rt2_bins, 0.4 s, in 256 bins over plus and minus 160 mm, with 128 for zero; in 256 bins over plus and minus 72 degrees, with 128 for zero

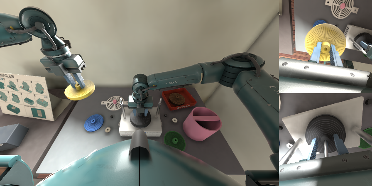R 380 -5 119, 0 -1 -100, -1 -100 1, 45. L 403 255 303, 0 0 -100, 0 -100 0, 24. Base. Head 0 46. Camera 110 0 558, 70 0 -72, 0 -100 0

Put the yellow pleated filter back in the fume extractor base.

0 128 128 155 128 128 128 150 128 128 128 128 128 128 254 128 128 128 128 128
